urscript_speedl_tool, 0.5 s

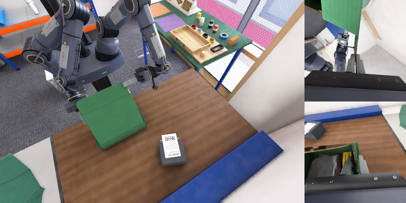R -357 632 275, 40 58 -71, -88 2 -48, 18. L -157 529 425, -87 0 -50, 38 -65 -66, 2. Base. Camera 784, -4 86 52, 100 4 0

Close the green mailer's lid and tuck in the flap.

speedl(in_tool([0.000, 0.010, -0.097, 0.03, -0.05, -0.08]), a=5) # right
rq_move(196) # right
speedl(in_tool([-0.001, -0.004, 0.000, 0.00, 0.00, 0.06]), a=5) # left
rq_move(254) # left
set_base([0.000, 0.000, 0.000])
